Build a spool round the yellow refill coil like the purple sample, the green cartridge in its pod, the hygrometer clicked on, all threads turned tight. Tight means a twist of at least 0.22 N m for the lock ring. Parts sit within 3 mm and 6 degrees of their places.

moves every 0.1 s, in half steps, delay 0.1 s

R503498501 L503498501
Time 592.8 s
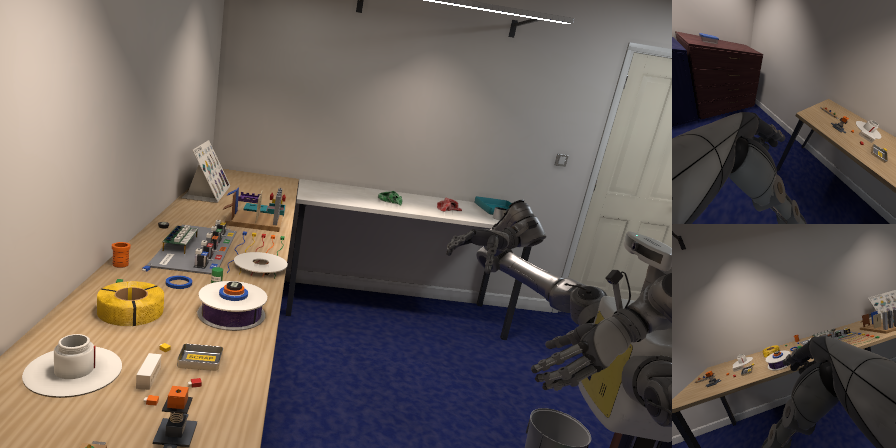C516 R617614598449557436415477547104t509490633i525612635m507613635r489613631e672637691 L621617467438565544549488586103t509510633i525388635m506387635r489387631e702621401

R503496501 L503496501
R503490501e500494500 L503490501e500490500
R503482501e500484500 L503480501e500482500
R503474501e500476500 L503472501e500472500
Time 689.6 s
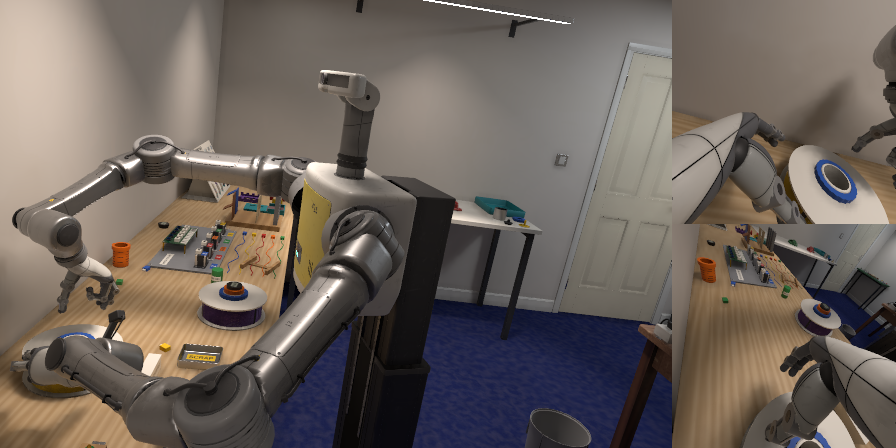C516 R370652526477597502565514574077t511504634i526597636m507599635r489543571e394567578 L385656471475557578596503529103t509510633i525387635m507387635r489456571e482606381

R484490598512478521500t500509500i500495500m500496500r500500498
R484490598512478516500t500500499i500499500m500499500r499500500
R480492600513478514500t500505500i500497500m500496500r499500500
R479494602511478510500t499496500i500502500m500501500r500500501
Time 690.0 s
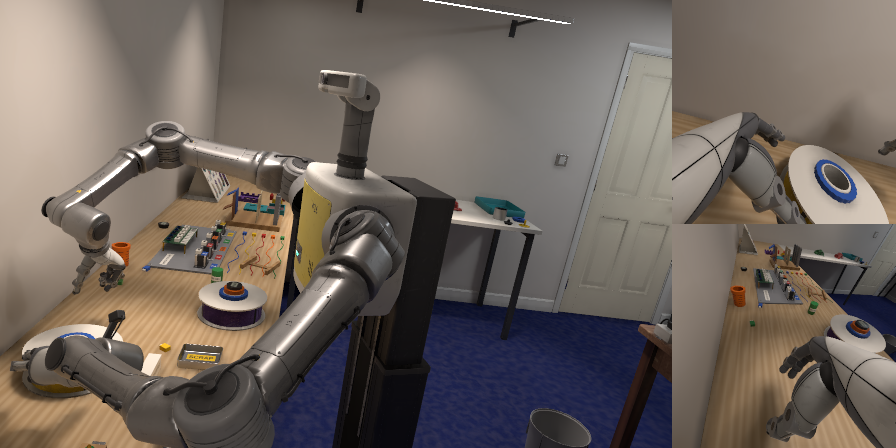C516 R365649549460591503547517586066t512511634i525593636m507594635r489543570e397560593 L385656471475558578596503529103t509510633i525387635m507387635r489456571e482606381

R479496602511478506500
R479496605512478503500e524478557
R479496605513478500500
R479498605513478499500
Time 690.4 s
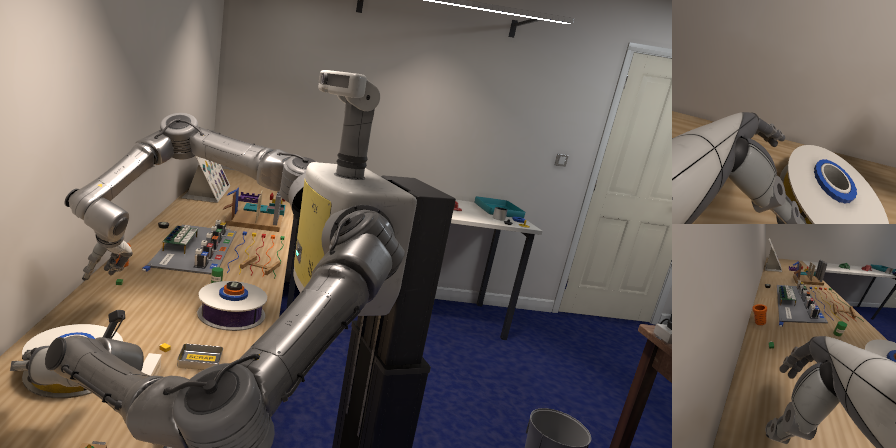C516 R360649571454589503531512594071t511507634i526595636m507595635r489543571e402555608 L385656471475558578596503529103t509510633i525387635m507387635r489456571e482606381

R479498605511478499500
R479498605511478499500
R479500605512478497500
R478502603510478493500
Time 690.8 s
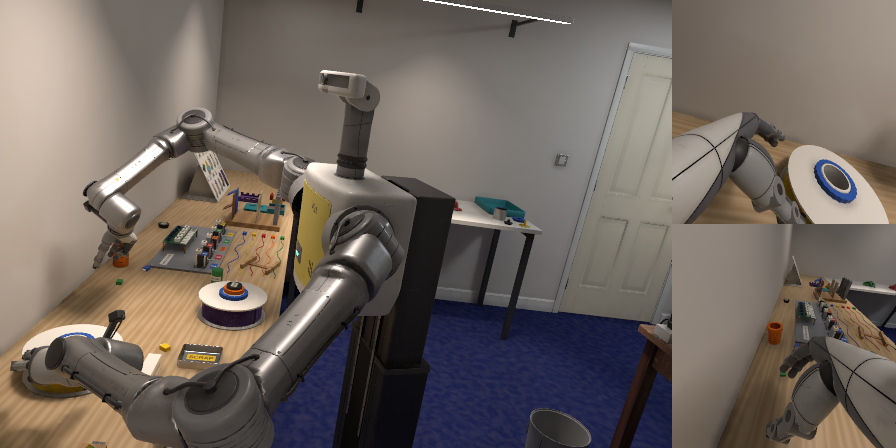C516 R354649593455589503515504599072t511507634i526595636m507595635r489543571e410551622 L385656471475558578596503529103t509510633i525387635m507387635r489456571e482606381

R476504604508478489500e534492544
R476506604508476485500
R474506605507476481500
R474508605504476480500 L504500500
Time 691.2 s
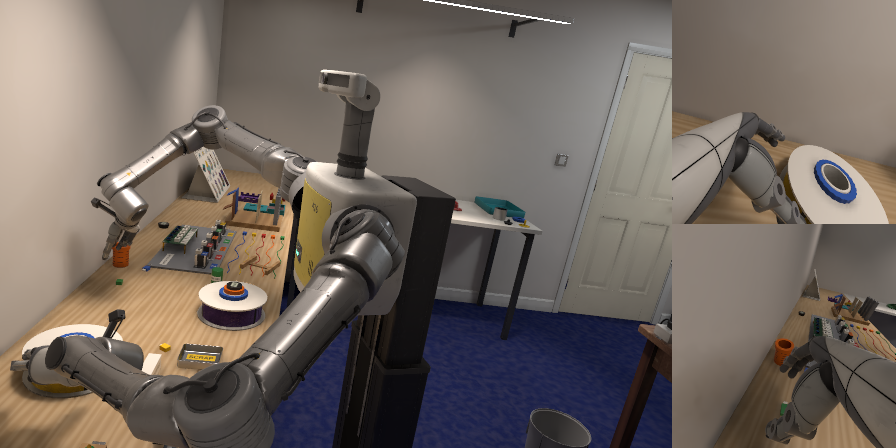C516 R349650616462592502497497600072t511507634i526595636m507595635r489543571e418550632 L385655471475558578596503529103t509510633i525387635m507387635r489456571e482606381

R474508605504476480500
R475508602504476480500
R475508598502476481500
R477508588500478482500
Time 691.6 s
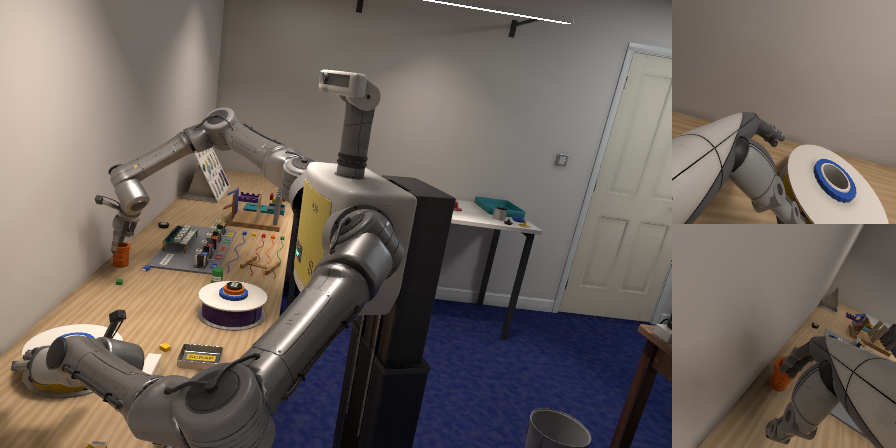C516 R344653638477597499479496598072t511507634i526595636m507595635r489543571e424551639 L385656472475558578596503529103t509510633i525387635m507387635r489456571e482606381

R481506573500482487500
R486502555500486491500
R491500537499490494500e496510497
R495498522499494498500e493506494
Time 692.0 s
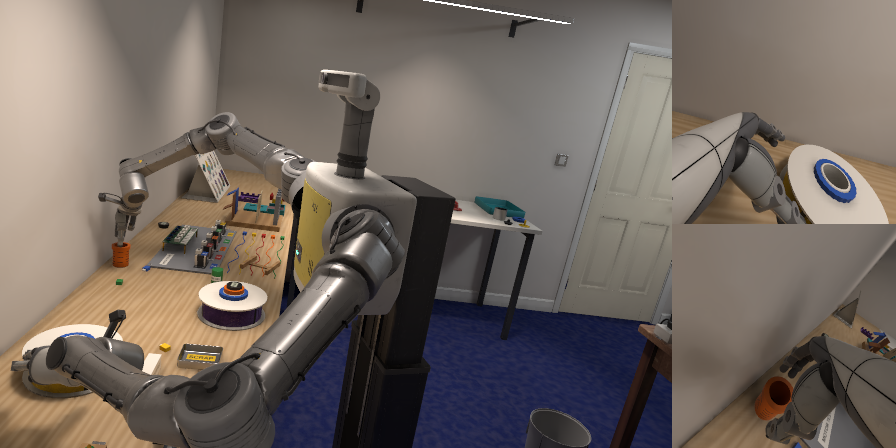C516 R340655654489599497465499594072t511507634i526595636m507595635r489543571e426554642 L385656472475558578596503529103t509510633i525387635m507387635r489456571e482606381

hold
R501496502500500500500
R502496499500500500500
L502498499
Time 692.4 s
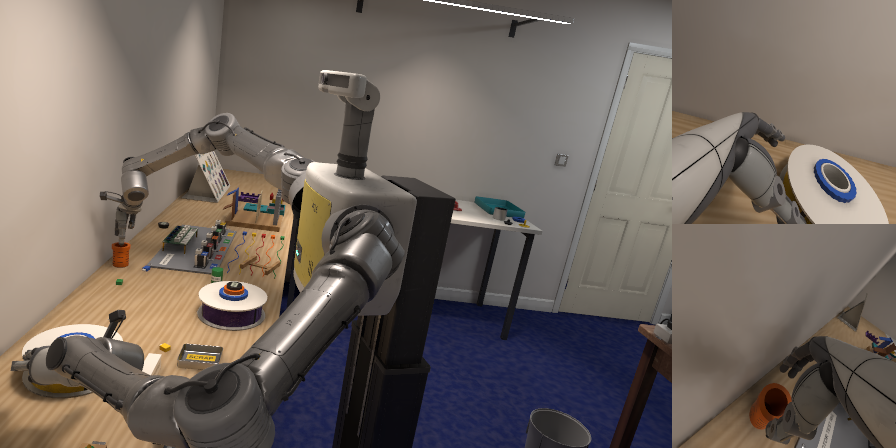C516 R339655657491599496463500593072t511507634i526595636m507595635r489543571e426555642 L385656472475558578596503529103t509510633i525387635m507387635r489456571e482606381

hold
hold
R505496496
hold
hold
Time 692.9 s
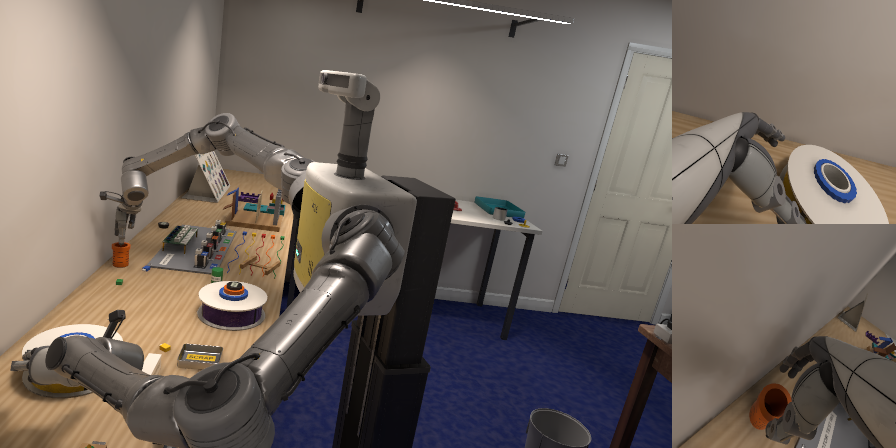C516 R339655657490599496463500593072t511507634i526595636m507595635r489543571e426555642 L385656472475558578596503529103t509510633i525387635m507387635r489456571e482606381

R504504498
R504512498
R504522500
R506526499
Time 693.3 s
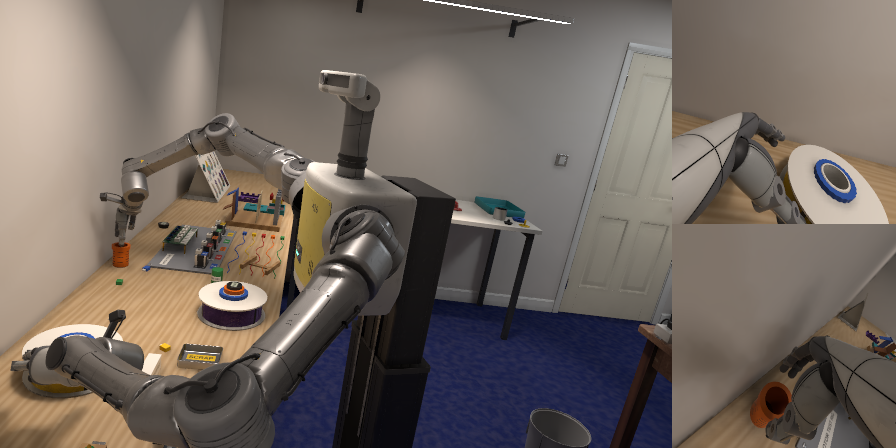C516 R339657657491599496463500593072t511507634i526595636m507595635r489543571e425555641 L385656472475558578596503529103t509510633i525387635m507387635r489456571e482606381

R504522498
R504514498
hold
hold
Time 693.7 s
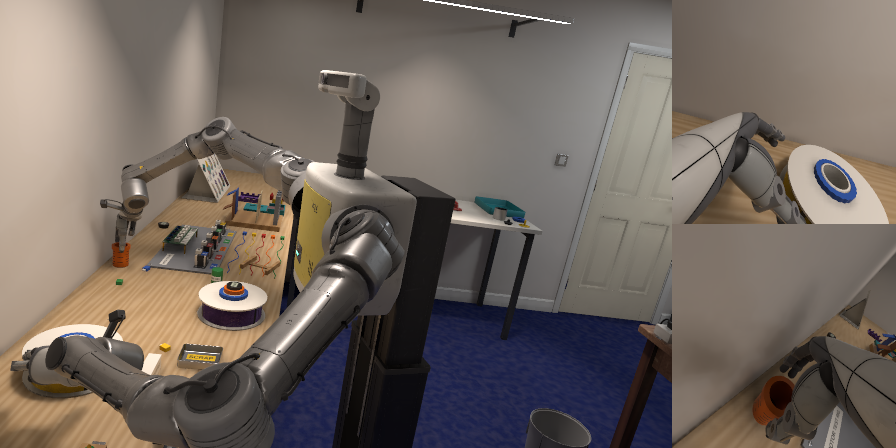C516 R340662657491599496463500593072t511507634i526595636m507595635r489543571e424558641 L385656472475558578596503529103t509510633i525387635m507387635r489456571e482606381

hold
Rt500502500i500498500m500497500
Rt501506500i500494500m500493500
Rt501509500i500491500m500490500
Rt502510500i500489500m500489500
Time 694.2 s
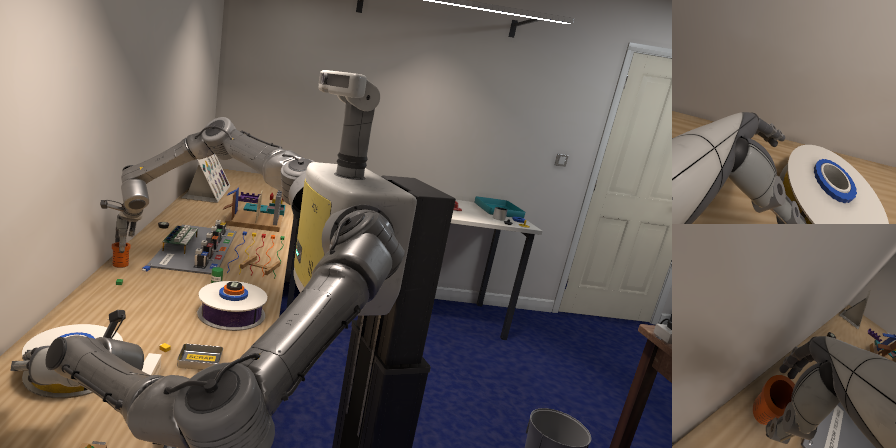C516 R340662657491599496463500593067t512509634i525592636m507592635r489543571e424558641 L385656472475558578596503529103t509510633i525387635m507387635r489456571e482606381

Rt502510500i500494500m500495500
Rt500498500i500495500m500501500
Rt500506499i500497499m500497499r500500499
Rt501513498i499494499m500492498r500500497
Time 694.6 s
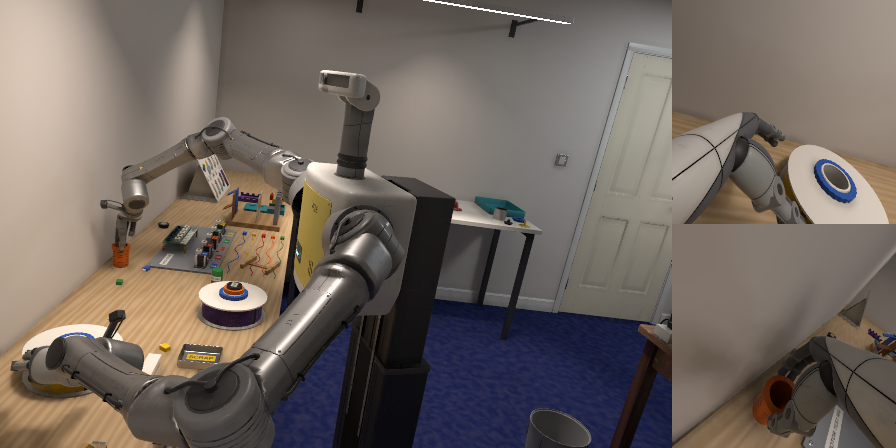C516 R340662657490599496463500593055t513514634i526585636m507586636r489543571e424558640 L385656472475558578596503529103t509510633i525387635m507387635r489456571e482606381

Rt502522497i499492499m500489498
Rt501520497i499491499r500500497
R504494498t501521497i499489499m500488498r500500497
R504488498t501521496i499489498r500500497
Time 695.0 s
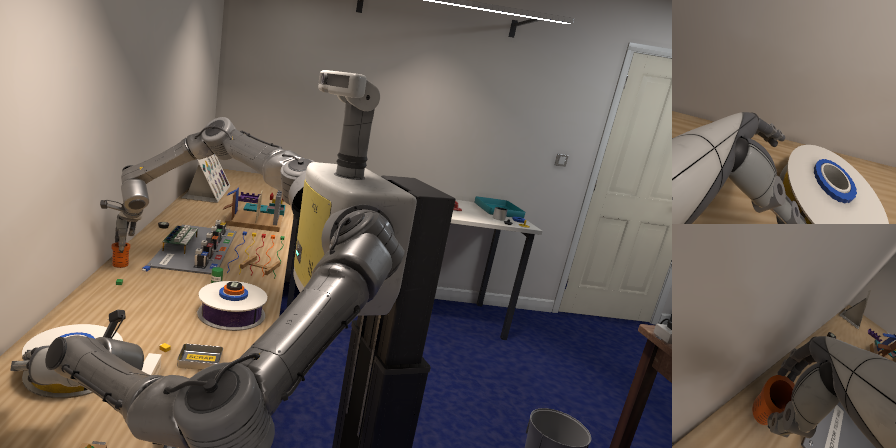C516 R340662657491599496463500593053t513515634i526584635m507584635r489543568e424558640 L385656472475558578596503529103t509510633i525387635m507387635r489456571e482606381

R502476499t501521496r500500497
R502464499t501522496r500501497
R504464498t501522497m500489497r500501497
R503470496t501522497r500501497
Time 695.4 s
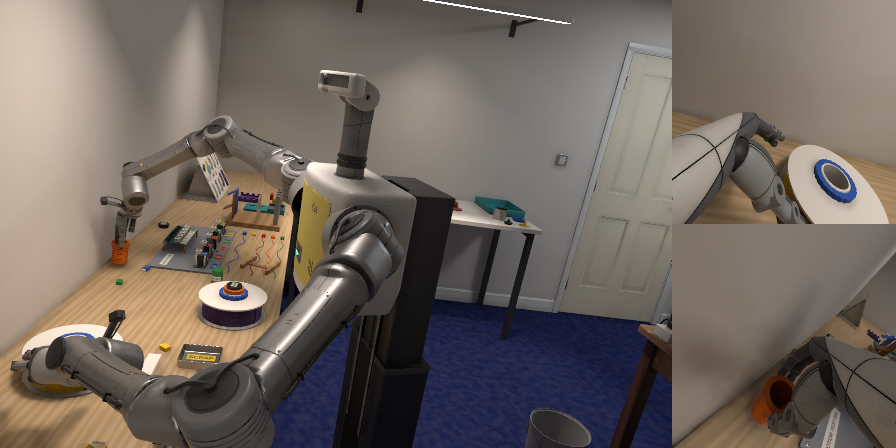C516 R340659657490599496463500593052t513515634i526583635m507584636r489544565e425556641 L385656472475558578596503529103t509510633i525387635m507387635r489456571e482606381

R502482499t501522497r500501498
R502490499t502522497i499490499r500501498
Rt502522497r500502499
R504496498t502522497
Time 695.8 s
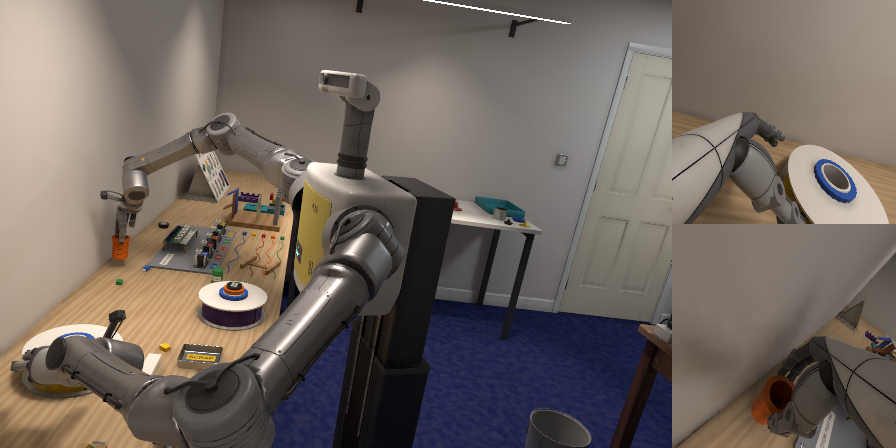C516 R340655657490599496463500593052t513515634i526583635m507584635r489545561e426554642 L385656472475558578596503529103t509510633i525387635m507387635r489456571e482606381

Rt502522496
Rt502522496
R503496496t502522496
R506494489499498503500t502521497
R508490479500496504500t502521497
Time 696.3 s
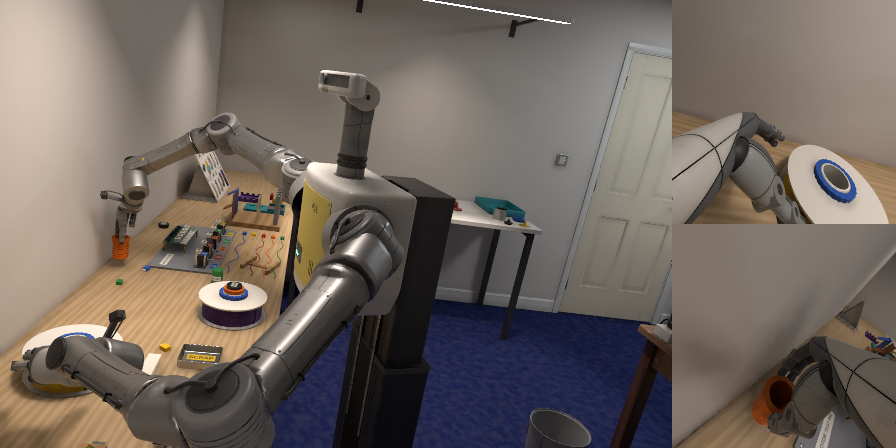C516 R340655657490599496463500593052t513515634i526583636m507584635r489547560e426554642 L385656472475558578596503529103t509510633i525387635m507387635r489456571e482606381

R513484465499494507500t502522497
R517480448498490510500t502522496
R522474430498486514500t502522496
R525470416498484519500t502522496
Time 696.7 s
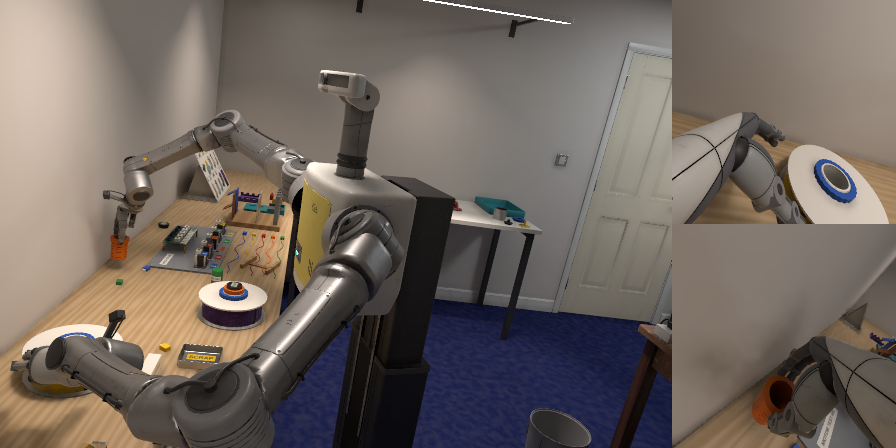C516 R341653652487599495459499591052t513515634i526583636m507584635r489547560e429551644 L385656472475558578596503529103t509510633i525387635m507387635r489456571e482606381

R528466405499482521500t502521497
R530466400499480521500t502521497e512480503
R530466395499480521500t502522497
R531468397500482520500t502522497
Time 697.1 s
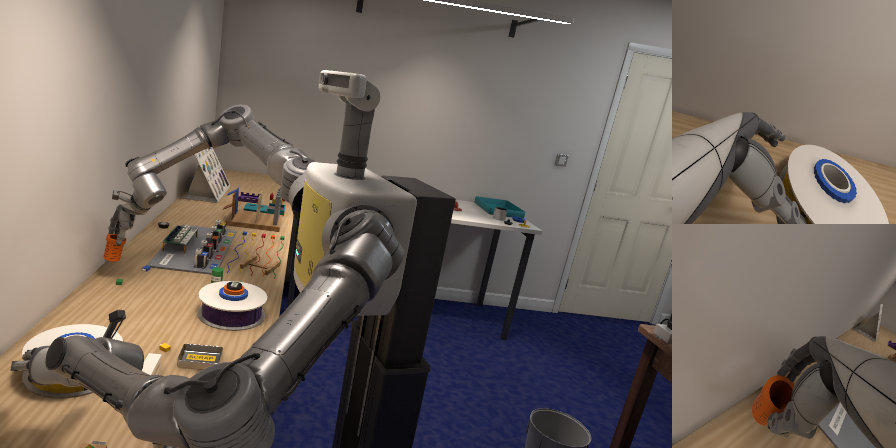C516 R346646631472596491447492585052t513515634i526583636m507584635r489547560e435546647 L385656472475558578596503529103t509510633i525387635m507387635r489456571e482606381

R529472398500482520500t502522497
R529476396501480515500t502522496
R529482396501480511500t502522496
R528484394500480509500t502522496e464498470
